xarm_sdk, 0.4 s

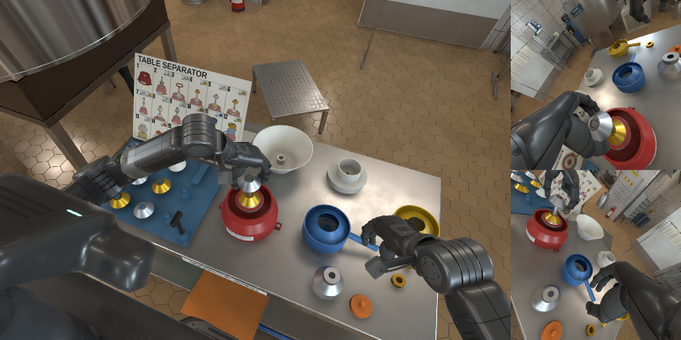R 398 -329 194, 1 0 -100, 86 50 1, 26, tips 15 26 124, 24 67 125, 7 67 125, -10 41 66, -21 40 59. L 471 -5 179, 0 1 -100, -72 70 0, 56, tips 15 -10 125, 24 -81 126, 6 -81 126, -10 -41 63, -21 -39 57. Base. Camera 62 -188 810, 56 23 -79, 39 -92 1
right.set_servo_cartesian([398.1, -329.2, 194.0, 179.7, 0.2, 120.3])
right.set_gripper_position(228)
right.move_thumb(14.8, 26.5, 124.2)
right.move_index(23.8, 67.5, 125.1)
right.move_middle(6.6, 67.1, 124.9)
right.move_ring(-9.6, 40.5, 65.6)
right.move_little(-21.5, 39.6, 59.2)
left.set_servo_cartesian([470.7, -5.3, 178.7, 179.8, 0.3, -134.2])
left.set_gripper_position(495)
left.move_thumb(14.7, -10.1, 124.7)
left.move_index(24.0, -81.3, 125.7)
left.move_middle(6.0, -80.7, 125.8)
left.move_ring(-10.1, -40.9, 62.8)
left.move_little(-21.4, -39.2, 56.7)
base.move(0.0, 0.0, 0.0)

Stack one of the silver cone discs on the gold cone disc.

right.set_gripper_position(233)
right.move_thumb(14.5, 26.7, 123.8)
right.move_index(24.6, 68.5, 125.2)
right.move_middle(6.6, 67.2, 124.7)
right.move_ring(-9.6, 40.5, 64.8)
right.move_little(-21.2, 39.5, 58.6)
left.set_servo_cartesian([470.0, -5.1, 148.1, 179.7, 0.3, -134.2])
left.set_gripper_position(363)
left.move_thumb(14.8, -12.4, 124.7)
left.move_index(24.0, -80.6, 125.7)
left.move_middle(6.0, -79.5, 125.6)
left.move_ring(-10.3, -40.6, 63.2)
left.move_little(-20.8, -39.1, 57.0)
base.move(-0.1, 0.0, 0.0)
